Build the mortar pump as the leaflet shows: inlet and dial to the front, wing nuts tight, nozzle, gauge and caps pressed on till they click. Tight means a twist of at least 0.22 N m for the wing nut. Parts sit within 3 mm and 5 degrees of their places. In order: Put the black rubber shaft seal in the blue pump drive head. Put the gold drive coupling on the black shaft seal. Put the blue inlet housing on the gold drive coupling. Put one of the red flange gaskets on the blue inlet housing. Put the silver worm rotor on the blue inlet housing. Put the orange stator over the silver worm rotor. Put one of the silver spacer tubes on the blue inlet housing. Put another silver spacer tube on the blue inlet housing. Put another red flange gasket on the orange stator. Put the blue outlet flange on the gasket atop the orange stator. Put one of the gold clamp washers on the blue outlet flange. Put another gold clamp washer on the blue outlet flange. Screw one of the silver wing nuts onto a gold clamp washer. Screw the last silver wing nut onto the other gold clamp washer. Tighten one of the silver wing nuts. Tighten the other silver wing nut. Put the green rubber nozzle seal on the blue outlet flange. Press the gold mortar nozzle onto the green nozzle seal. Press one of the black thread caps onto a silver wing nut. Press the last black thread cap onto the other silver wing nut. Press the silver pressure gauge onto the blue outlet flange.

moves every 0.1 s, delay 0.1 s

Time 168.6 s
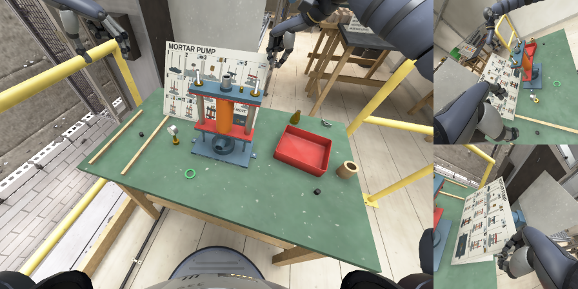C550 R551563387500600500436500577006t515531624i516560625m507545564r490542556l478542551e604536303 L433547360500600500406500466070t515496625i524411625m507411625r490460566l479461559e386534289

R450483475499507501500
R450484475500508501500
R450484475500508500500
R450484475500507500500e475477503
R449483475500507500500
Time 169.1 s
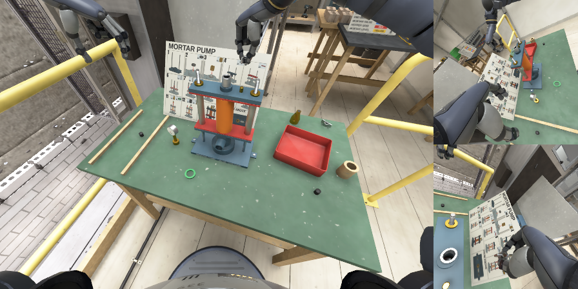C550 R523553374500600500448500585006t515531624i516560625m507545564r490542556l478542551e596526304 L433547360500600500406500466070t515496625i524411625m507411625r490460566l479461559e386534289

R449483475499507500500
R452484476499507500500
R455486477500507501500e466479499
R466492482500506501500
R479499489500503500500
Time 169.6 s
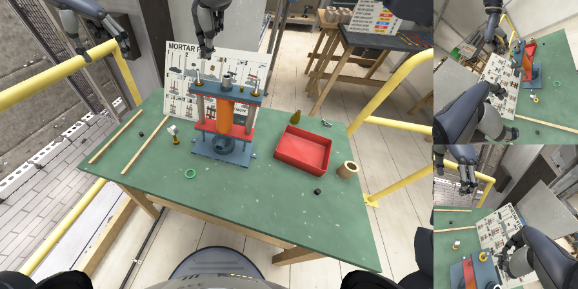C550 R496545360500600499460500592006t515531624i516560625m507545564r490542556l478542551e578513305 L433547360500600500406500466070t515496625i524411625m507411625r490460566l479461559e386534289

R491503495500501500500
R497502499
hold
hold
R501508499
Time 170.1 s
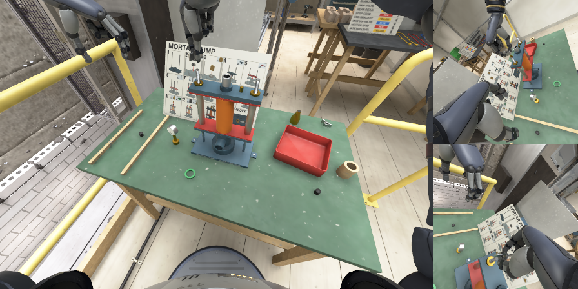C550 R490545357500600500463500593006t515531624i516560625m507545564r490542556l478542551e573512305 L433546360500600500406500466070t515496625i524411625m507411625r490460566l479461559e386534289

R501516498
R501516499
R500510500
R500507499
R500508499
